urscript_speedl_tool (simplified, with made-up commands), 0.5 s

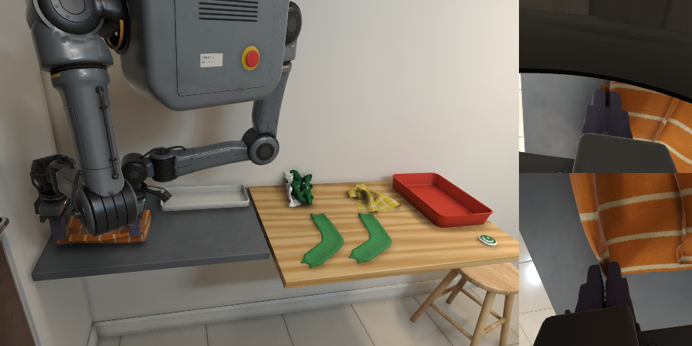R -325 635 833, -7 100 -1, -20 0 98, 7. L -531 637 797, -7 100 -1, -20 0 98, 3. Base. Camera 687, 3 45 89, 100 -8 0

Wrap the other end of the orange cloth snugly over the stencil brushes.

right: speedl(in_tool([0.009, 0.117, -0.142, 0.00, 0.04, 0.00]), a=5)
right: rq_move(237)
left: speedl(in_tool([0.009, 0.110, -0.133, 0.00, 0.04, 0.00]), a=5)
left: rq_move(239)
set_base([0.000, 0.000, 0.000])
